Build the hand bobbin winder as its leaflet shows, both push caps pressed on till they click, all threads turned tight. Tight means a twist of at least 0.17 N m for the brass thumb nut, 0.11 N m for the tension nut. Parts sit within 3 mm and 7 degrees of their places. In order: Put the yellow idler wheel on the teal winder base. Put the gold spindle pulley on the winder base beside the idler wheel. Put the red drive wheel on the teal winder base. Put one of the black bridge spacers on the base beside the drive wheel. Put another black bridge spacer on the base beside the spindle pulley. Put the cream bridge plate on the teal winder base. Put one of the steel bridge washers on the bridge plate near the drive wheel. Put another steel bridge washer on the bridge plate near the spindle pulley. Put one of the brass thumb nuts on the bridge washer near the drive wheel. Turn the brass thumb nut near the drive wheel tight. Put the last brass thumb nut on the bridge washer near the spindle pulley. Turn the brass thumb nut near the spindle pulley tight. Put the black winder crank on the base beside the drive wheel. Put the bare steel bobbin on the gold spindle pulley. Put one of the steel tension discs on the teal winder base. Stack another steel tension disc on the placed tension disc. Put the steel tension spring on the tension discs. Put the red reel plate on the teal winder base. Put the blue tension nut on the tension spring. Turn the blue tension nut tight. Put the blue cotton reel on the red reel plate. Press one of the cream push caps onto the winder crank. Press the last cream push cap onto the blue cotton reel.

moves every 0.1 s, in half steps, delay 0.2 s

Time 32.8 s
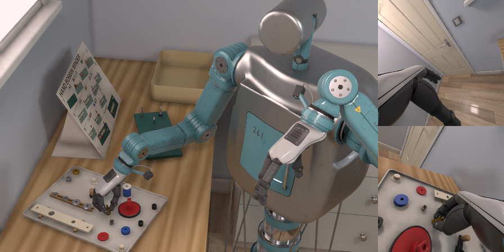C533 R449789569500600500414500449003t515538624i524555625m506556625e519751634 L553670461500600500576500565096t515512623i521394624m504394625e623667452

R500490500i498494498
R501478502
R503464514500502500500
R509454532499504498500
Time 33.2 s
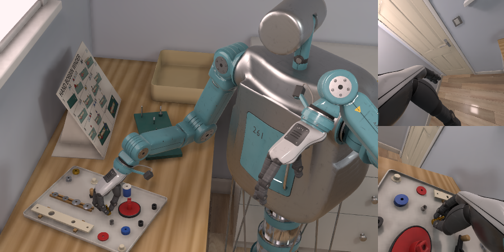C533 R449788569500600500414500449001t515539623i524555625m506554624e518751634 L553670461500600500576500565096t515512623i521394624m504394625e623667452

R514442554499508498500
R519438572500512500500m500497499
R525454589500516500500
R527474602502518499500
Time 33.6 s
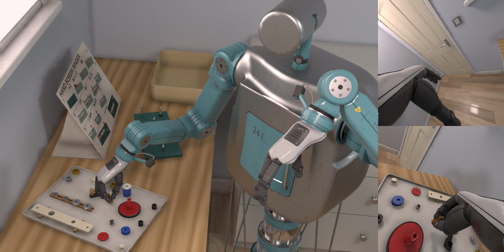C533 R451779575500600499412500452000t515539623i524555625m506554624e519750639 L553670461500600500576500565096t515512623i521394624m504394625e623667452

R527488606502518499500
R528496608502518499500
R529500610500520500500
R529502610500520500500
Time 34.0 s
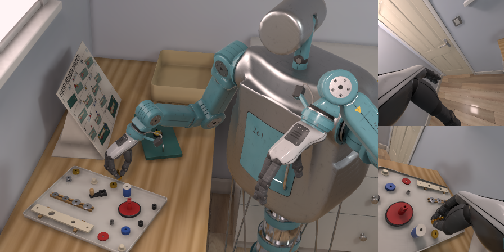C533 R456772595500600499407500463001t515539623i524555625m506554625e529747652 L553670461500600500576500565096t515512623i521394624m504394625e623667452

R530502607502518499500
R530500607502518499500
R528500608502518499500
R528502608500518500500
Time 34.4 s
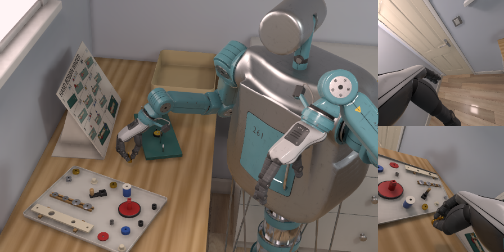C533 R462772618500600499403500476001t515539623i524555625m506554625e545741663 L553670461500600500576500565096t515512623i521394624m504394625e623667452

R528502608500518500500
R528504608502520499500
R530506607503520501500
R530510607501518502500
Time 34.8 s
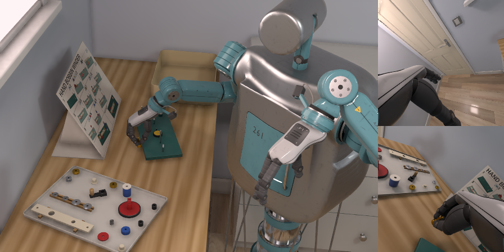C533 R468772641500600499401500489001t515539623i524555625m506554625e560733668 L553670461500600500576500565096t515512623i521394624m504394625e623667452

R528514608500518500500
R527516606502518499500t500507498i499494498
R528516603502518499500
R527516597500516500500
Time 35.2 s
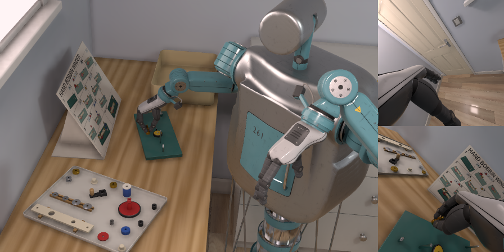C533 R474774663500600499400500503001t515539623i524555625m506554625e571725670 L553670461500600500576500565096t515512623i521394624m504394625e623667452

R520520573500514500500
R514522549502510499500e503506494
R506516524e502510492
Re501504497
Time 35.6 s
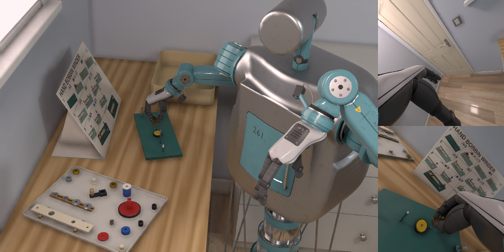C533 R480778684500600499401500515000t515539624i524554625m506554625e575721671 L553670461500600500576500565096t515512623i521394624m504394625e623667452

hold
hold
R504508486507500512500
R507514476514500522500
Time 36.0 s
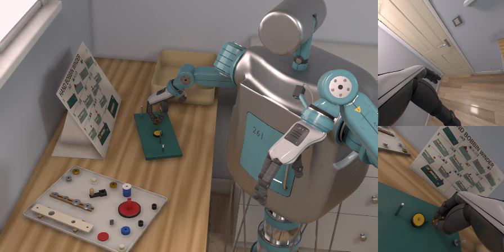C533 R481779686501600500401501516000t515539624i524554625m506554625e575722671 L553670461500600500576500565096t515512623i521394624m504394625e623667452

R506510478512500516500
R501502490
Rt500508497i498494497
hold
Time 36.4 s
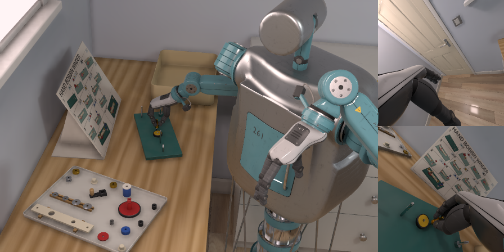C533 R481781683490599507402489516000t515539624i524554625m506554625e580726663 L553670461500600500576500565096t515512623i521394624m504394625e623667452

Rt501509497i498495498m500496498
R500502500
R499508503
R499514503
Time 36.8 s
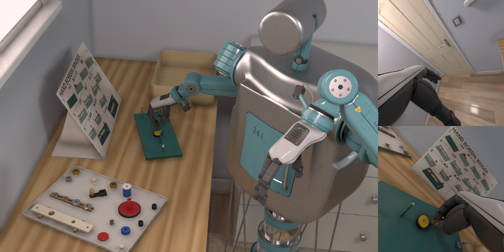C533 R481781683490599507402489516000t515539623i524555625m506554625e580726663 L553670461500600500576500565096t515512623i521394624m504394625e623667452

R498520501497500499500
R500520500
R500512500500500500500
hold
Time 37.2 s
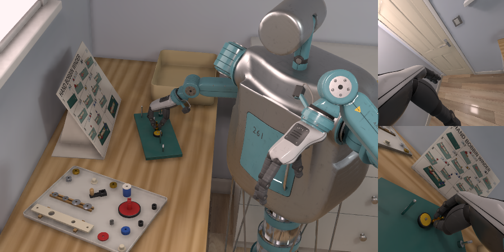C533 R481785683491599505402490516000t515539623i524555625m506554624e579727663 L553670461500600500576500565096t515512623i521394624m504394625e623667452

hold
hold
Rt500504499i499497499m500498499
Rt499500500i500499500m500499500
Rt500499500i500501500m500501500
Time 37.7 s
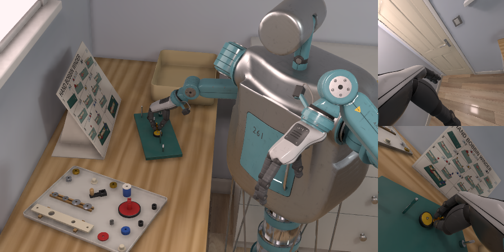C533 R481786683490599506402490516000t515539623i524555625m506554624e579727663 L553670461500600500576500565096t515512623i521394624m504394625e623667452

Rt500499500i500502500m500502500
Rt500498500i500503500m500503500
Rt500497500i500503500m500503500
Rt500496500i500504500m500505500
